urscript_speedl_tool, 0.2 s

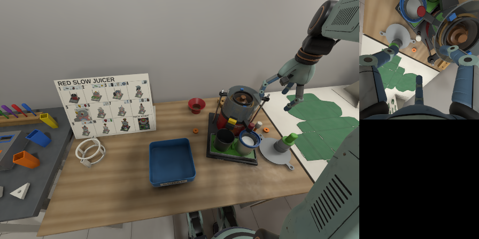R 378 364 404, 1 100 0, -16 0 99, 94, tips 0 -55 146, 48 27 146, -48 28 146. Base. Head -8 51. Camera 644, 0 78 63, 100 0 0

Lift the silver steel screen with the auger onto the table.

speedl(in_tool([0.094, 0.083, -0.016, 0.01, 0.02, -0.20]), a=5)
rq_move(86)
set_thumb([0.000, 0.000, 0.000])
set_index([0.000, 0.000, 0.000])
set_middle([0.000, 0.000, 0.000])
set_base([0.000, 0.000, 0.00])
set_head([0.00, 0.00])
